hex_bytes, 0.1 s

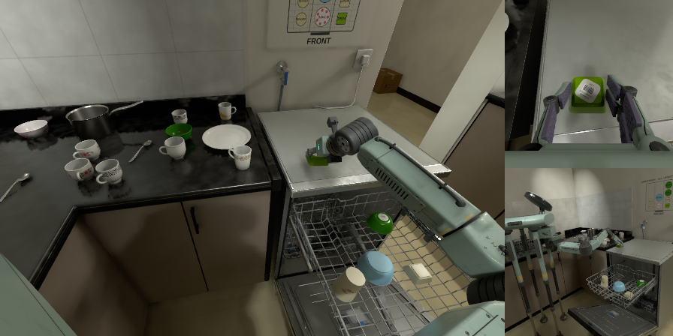R 229 428 612, -4 69 72, 100 0 5, 60. Base. Head 32 39. Camera 1340, 0 63 78, 100 0 0

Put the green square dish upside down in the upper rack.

7E98177E97F67FF80A87B800800800800800
